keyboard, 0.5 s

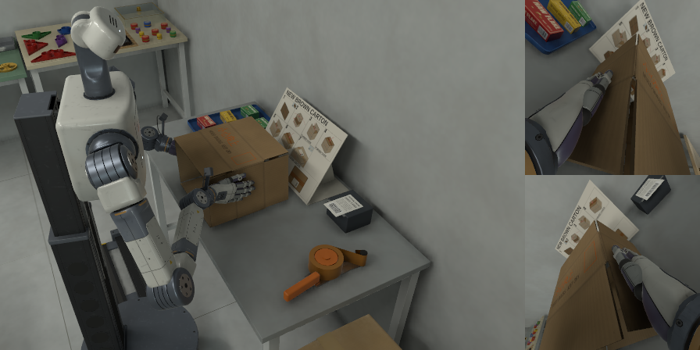R -131 995 1343, -15 15 98, 94 33 9, 32, tips 56 104 74, 27 145 95, 5 156 99, -16 147 95, -39 123 85. L -216 1021 1501, 74 14 -65, -58 -35 -73, 31, tips 55 -104 74, 26 -146 94, 4 -156 99, -18 -146 96, -40 -121 88. Base. Camera 1154, 0 59 80, 100 0 0

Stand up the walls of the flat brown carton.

R> d26 r71 w7 k8 j14 x3 index 0 -2 3 middle 0 -2 1 ring 0 -2 2 little -1 1 -3 L> d18 r72 w1 k8 j14 x4 thumb 0 1 1 index 0 1 1 middle 0 1 1 ring 0 1 1
